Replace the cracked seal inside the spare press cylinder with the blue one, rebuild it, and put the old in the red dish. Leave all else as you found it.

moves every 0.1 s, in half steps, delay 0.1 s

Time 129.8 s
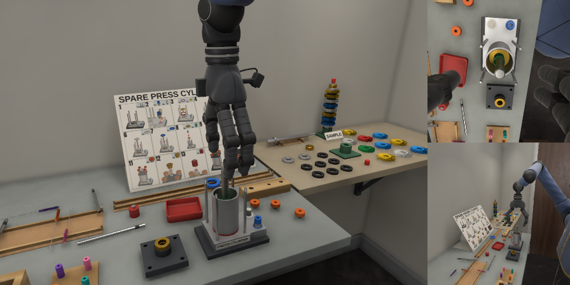C522 R505555381500600500535500406096t500440677i515559678m485558678e615449395

R499524496t500513500i500488500m500488500
R500544498i500488500m500488500
R500560498t500510500i500489500m500489500
R498574498i500495500m500495500e483532537
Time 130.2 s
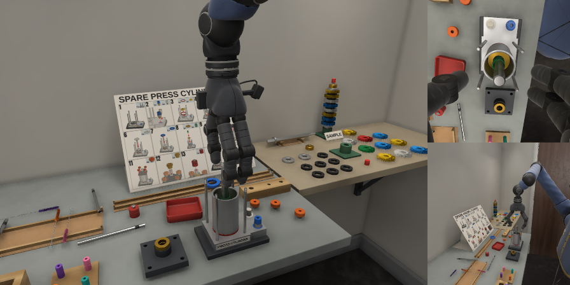C522 R506562381501600500535500406074t500451677i515548678m485548678e614451398

R499580496t500502500e481534537
R499572496t500507499i500494499m500494499e480534535
R499560496t500515497i500488498m500488498e484530530
R499542496t500499500i500500501m500500501e489522524
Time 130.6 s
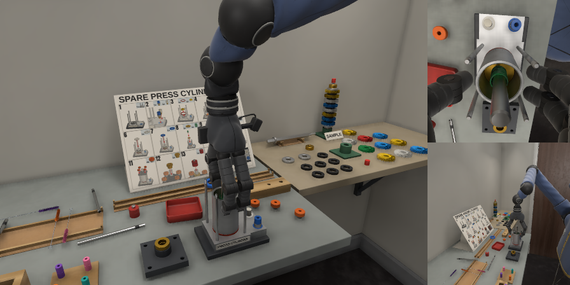C522 R506579381501600500535500406061t500458676i515542677m485542678e609458405

R499526496t500499501i500499501m500498501e494516517
R500512498i500502501m500492501e499510510
Rt500505499i500496499m500496499e503504506
Rt500515497i500489498m500490498
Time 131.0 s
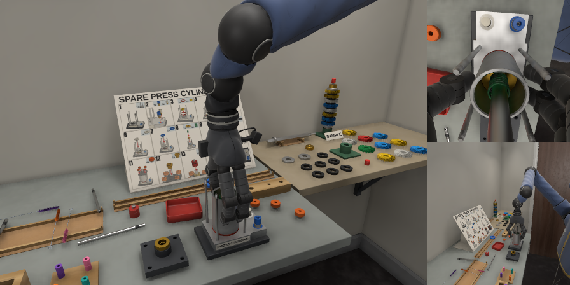C522 R506584381500600500535500406055t500460676i515540678m485535678e607461408

Rt500523494i500482496m500486496
Rt500523494i500482496m500482495
Rt500524493i500481496m500480495
R499498496
Ri500481496
hold
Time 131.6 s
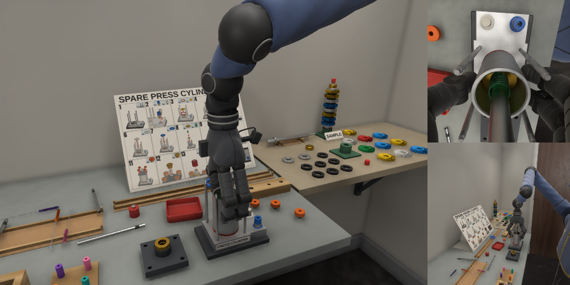C522 R506584381500600500535500406048t500464676i515536677m485534678e607461408

hold
R500488498
R500474498
R498458498
R497444496
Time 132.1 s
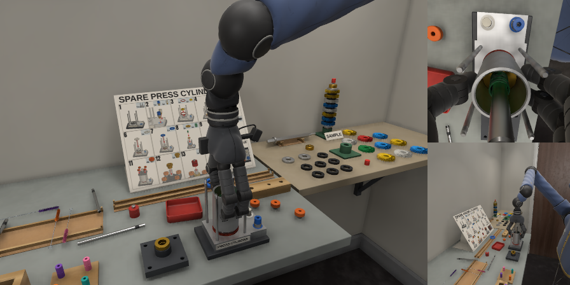C522 R506582381500600500535500406048t500464676i515536678m485534678e608460407

R497428496e524470471
R498416498e528464464
R500412498500500500500e525466462
R498416498e521468463
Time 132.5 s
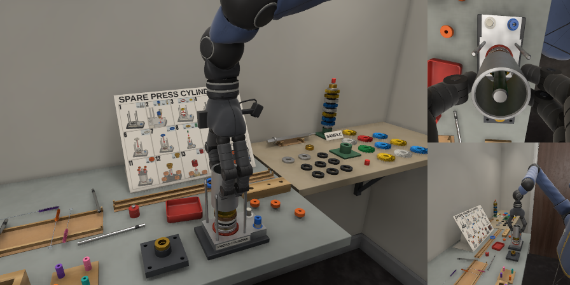C522 R505567381500600500535500406048t500464676i515536678m485534678e612454401

R498422498e515470464
R498430498e512474468
R497448496e507480475
R497464496
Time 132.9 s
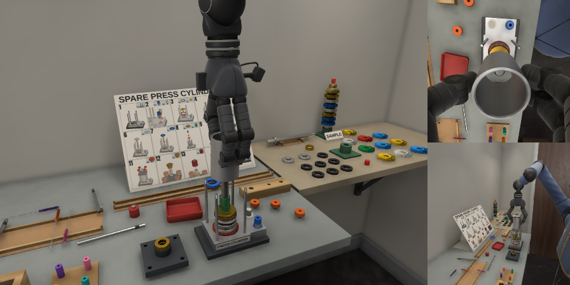C522 R506551381500600500535500406048t500464676i515536678m485534678e617447393

R500482498
hold
hold
hold
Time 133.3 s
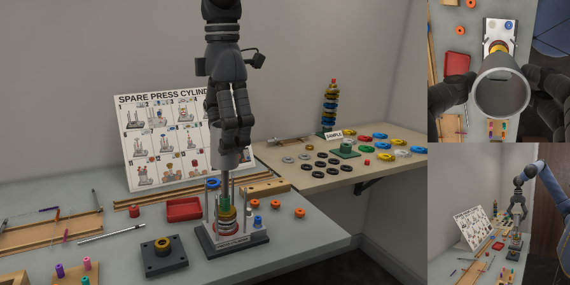C522 R506546381500600500535500406048t500464676i515536678m485534678e617445390

R500482498
R508470501
R538476511
R570496523
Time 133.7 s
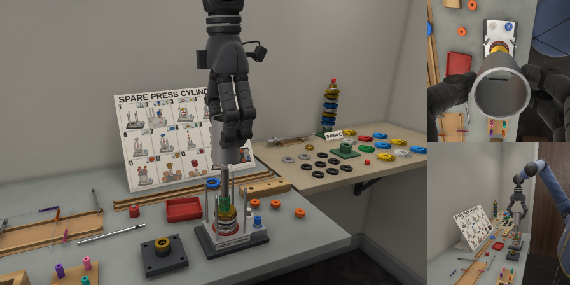C522 R507543382500600500535500406048t500464676i515536678m485534678e619444389

R591520534e589516520
R599540535e594524526
R593564532e583536535
R576584526e562544544
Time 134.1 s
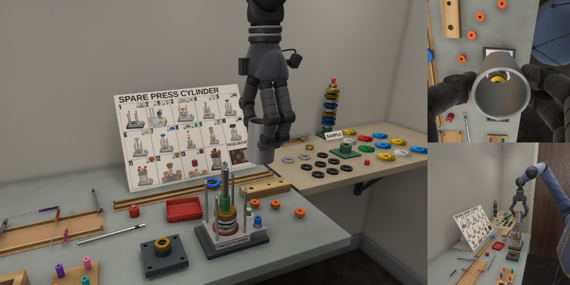C522 R527549390499600500535500406048t500464676i515536678m485534678e637447393

R548602516e531548552
R525614507e503550556
R508614501e483550557
R501606496e475548554
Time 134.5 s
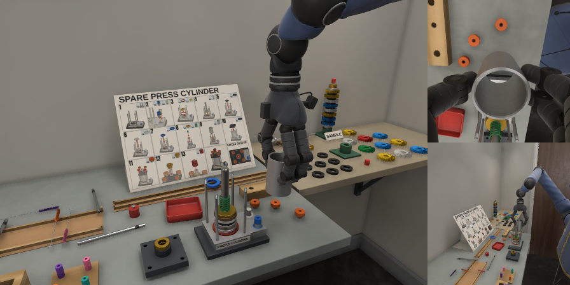C522 R537573393500600500535500406048t500464676i515536678m485534678e644457404

R501586496e477540543
R499564496e484532532
R500538498e491522521
R500522498t500518496i500485497m500486497
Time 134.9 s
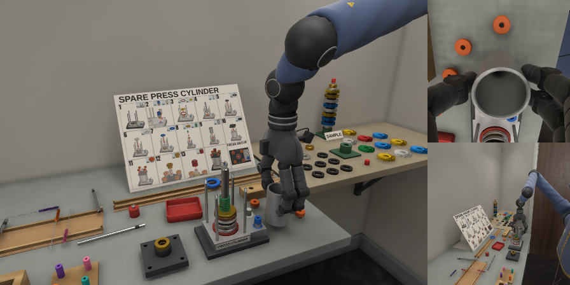C522 R537591393500600500535500406048t500464676i515536678m485534678e639466413

R499508496t500506499i500495499m500495499
Rt500499500i500501500m500501500
Rt500498500i500502500m500502500
Rt500498500i500503500m500503500
Rt500497500i500504500m500504500
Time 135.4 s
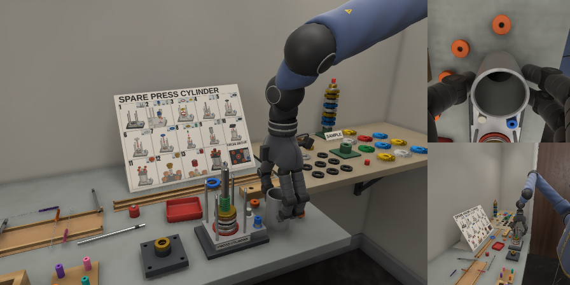C522 R537593393500600500535500406053t500461676i515538678m485536678e638467414

Rt500494500i500506500m500507500
Ri500504500
hold
hold
